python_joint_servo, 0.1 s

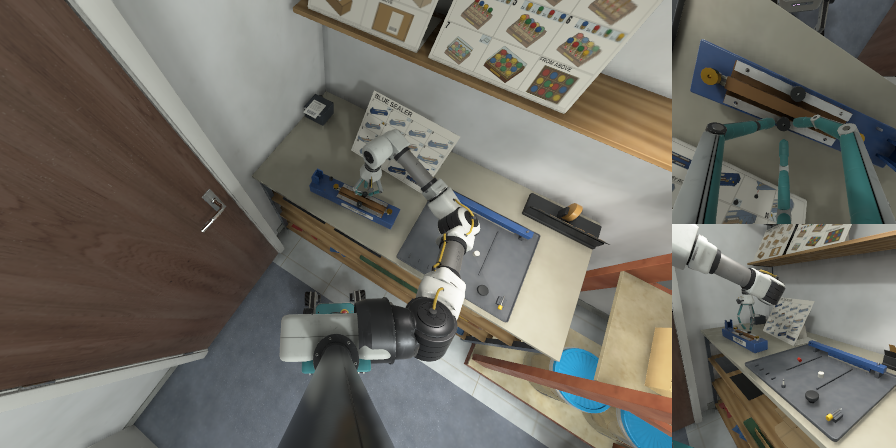R joints 60 35 -56 84 -117 100 164, 581 -149 104, 3 2 -100, 58 81 3, 33, tips 0 -23 200, 20 11 200, -20 11 200. Torso joints 405. Base. Camera 45 -9 1104, 36 -1 -93, -3 -100 0
arm.servo_j([1.053, 0.607, -0.972, 1.462, -2.046, 1.738, 2.866])
arm.gripper.move(0.033)
arm.move_thumb(0.000, -0.023, 0.200)
arm.move_index(0.020, 0.011, 0.200)
arm.move_middle(-0.020, 0.011, 0.200)
torso.move(0.405)
base.move(0.000, 0.000, 0.000)

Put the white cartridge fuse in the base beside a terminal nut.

arm.servo_j([1.052, 0.619, -0.968, 1.478, -2.039, 1.744, 2.868])
arm.gripper.move(0.030)
arm.move_thumb(0.000, -0.020, 0.200)
arm.move_index(0.017, 0.010, 0.200)
arm.move_middle(-0.018, 0.010, 0.200)
